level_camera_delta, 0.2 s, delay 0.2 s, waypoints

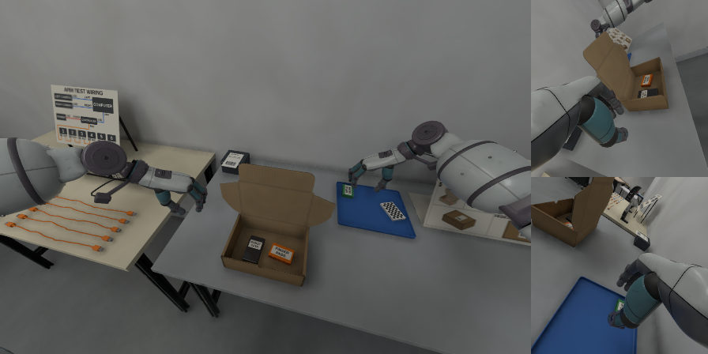R 394 523 539, -2 100 -1, -95 -2 31, 62, tips 22 16 153, 30 99 155, 6 99 155. L -242 478 391, 13 99 3, -95 13 -27, 32, tips 21 -32 153, 30 -84 155, 6 -85 154. Base. Camera 654, 0 66 75, 100 0 0

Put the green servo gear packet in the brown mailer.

R516524585501501499499t500500500i500500500m500501500 L499500501500501500498t500500501i500500499
